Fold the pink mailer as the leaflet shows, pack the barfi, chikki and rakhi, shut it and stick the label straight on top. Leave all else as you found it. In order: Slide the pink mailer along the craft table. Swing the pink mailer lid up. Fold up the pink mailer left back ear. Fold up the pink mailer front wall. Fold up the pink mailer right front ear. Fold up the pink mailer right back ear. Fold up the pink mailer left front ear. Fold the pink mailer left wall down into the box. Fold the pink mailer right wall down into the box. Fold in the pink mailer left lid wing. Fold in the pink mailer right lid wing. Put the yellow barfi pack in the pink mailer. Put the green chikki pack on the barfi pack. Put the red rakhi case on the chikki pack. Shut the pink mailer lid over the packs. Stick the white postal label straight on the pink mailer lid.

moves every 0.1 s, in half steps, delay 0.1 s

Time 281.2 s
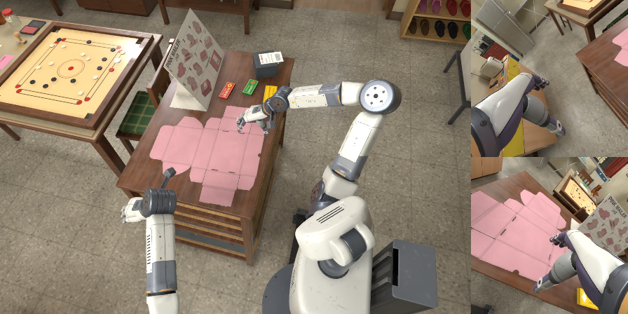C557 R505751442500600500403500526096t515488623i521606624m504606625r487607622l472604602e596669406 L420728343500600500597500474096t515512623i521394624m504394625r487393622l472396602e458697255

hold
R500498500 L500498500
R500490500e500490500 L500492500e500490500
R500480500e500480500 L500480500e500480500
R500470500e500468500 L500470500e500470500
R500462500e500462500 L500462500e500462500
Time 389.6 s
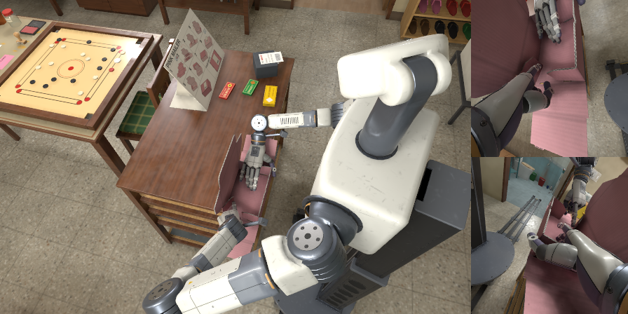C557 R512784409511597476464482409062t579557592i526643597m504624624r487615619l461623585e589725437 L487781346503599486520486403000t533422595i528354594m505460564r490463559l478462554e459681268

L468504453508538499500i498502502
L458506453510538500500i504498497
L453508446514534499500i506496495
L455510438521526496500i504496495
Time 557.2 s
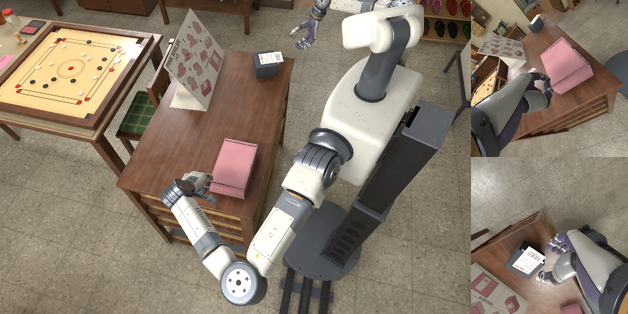C557 R558743573416552486552585508055t515512625i521581625m504582625r488581622l473584609e646684522 L458750373500600500476500403000t533422595i529390621m505460564r490463559l478462554e498696286

hold
hold
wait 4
R490542497503500500500t500508500i500492500m500492500r500492500l500493500
R482580493503502500500t501504500i500498500m500499500r500495500l500494500
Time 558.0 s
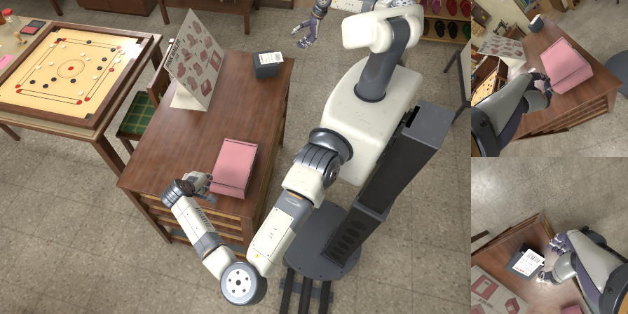C557 R559742574416553486552585508055t515512625i521581625m504582625r488581622l473584609e646684522 L458750373500600500476500403000t533422595i529390621m505460564r490463559l478462554e498696286

R475600490t501515498i500493499m500496499r500495500l500495500
R471586492500504500500t500505500i500495500m500495500r500495500l500496500
R464566491t500504500i500495500m500495500
R458540491t500501500i500496500m500496500r500496500l500496500
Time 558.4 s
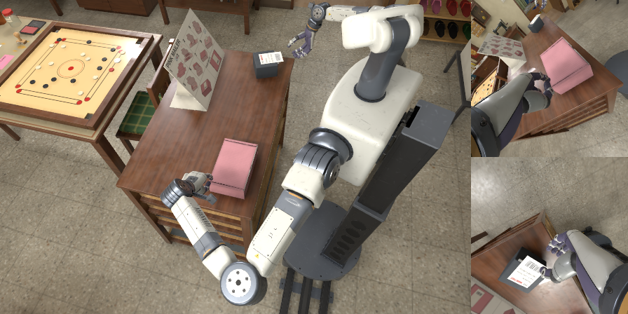C557 R554759573416553488552585508038t515523624i521574625m504577625r488575622l473577609e642690523 L458750373500600500476500403000t533422595i529390621m505460564r490463559l478462554e498696286

R458520494t500503500i500498500m500499500l500497500
R463508495t501515496i500493498m500496499
R470504496t499500500i500499500m500497500
R473500496t500506499i500496500
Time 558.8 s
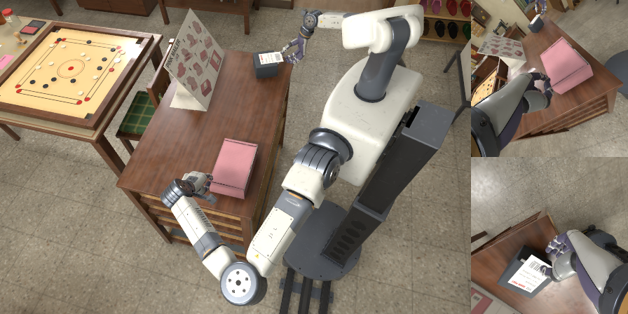C557 R546765571416553488552585508025t516530623i521568624m504571625r488571622l473573609e634696524 L458750373500600500476500403000t533422595i529390621m505460564r490463559l478462554e498696286

R483500496t499492502i500502501
Rt500495501
R500500500
hold
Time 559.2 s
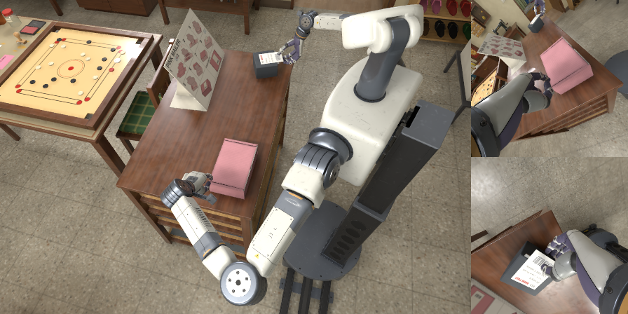C557 R543765571416553488553585508029t515526624i521569625m504570625r488571622l473573609e633697524 L458750373500600500476500403000t533422595i529390621m505460564r490463559l478462554e498696286

Ri500501500
Rt500505500i500496500m500495500r500495500l500496500
hold
Rt500505500r500495500l500495500
Rt500504500i500496500m500495500r500495500l500495500
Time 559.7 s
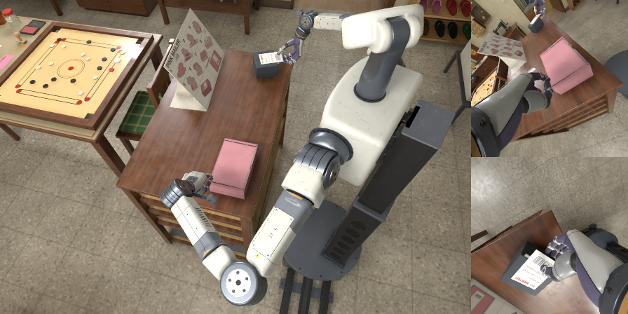C557 R543765571416553488552585508023t515528624i521566625m504566625r488567622l472569610e633697525 L458750373500600500476500403000t533422595i529390621m505460564r490463559l478462554e498696286

Rt500504500i500496500r500495500l500494500
Rt500504500i500496500m500495500r500495500l500494500
Rt500504500i500496500m500495500r500495500l500494500
Rt500504500i500496500m500495500r500495500l500494500
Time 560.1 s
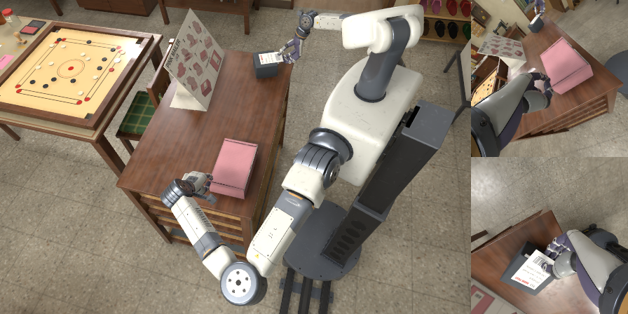C557 R543765571416553488552585508014t515532624i521562625m504561625r488561622l472562610e633697525 L458750373500600500476500403000t533422595i529390621m505460564r490463559l478462554e498696286

Rt500504500i500496500m500495500r500495500l500494500
Rt500504500i500495500m500495500r500495500l500494500
Rt500504500i500495500m500495500r500495500l500495500
Rt500505500i500495500m500495500r500495500
